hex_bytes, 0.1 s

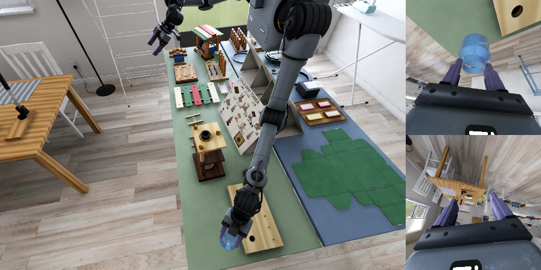R -301 506 1043, -70 71 -10, 41 29 -86, 74. L 76 806 139, -22 91 -36, 86 1 -50, 53. Base. Camera 974, -3 78 62, 100 3 0

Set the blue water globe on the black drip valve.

80080080080080080037B8008008008008008008C075D800800
